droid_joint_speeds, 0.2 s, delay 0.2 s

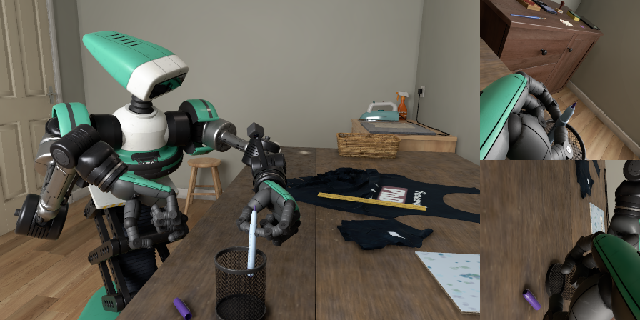R joints 74 20 -13 84 -119 93 103, 698 -162 839, 53 2 -85, -3 100 0, 16, tips 17 25 106, 17 69 108, 6 44 74, -10 40 64, -22 38 57. L joints 99 14 -68 57 61 -27 82, 823 -65 880, 25 -88 -41, -96 -26 -2, 1, tips 17 -35 106, 18 -57 108, 7 -45 64, -10 -43 57, -22 -41 52. Torso joints 74. Camera 1253 -369 1114, -82 54 -21, 55 83 0

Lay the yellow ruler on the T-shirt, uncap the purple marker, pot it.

[0.00, 0.01, 0.00, 0.01, 0.01, 0.01, 0.01, 0.83, 0.000, 0.000, 0.000, 0.000, 0.000, 0.000, 0.000, 0.000, 0.000, 0.000, 0.000, 0.000, 0.000, 0.000, 0.006, -0.07, -0.01, 0.00, -0.02, -0.03, 0.06, -0.02, 1.00, 0.000, 0.000, 0.000, 0.000, 0.000, 0.000, 0.000, 0.000, 0.000, 0.000, 0.005, 0.000, -0.002, 0.000, 0.005, 0.000]
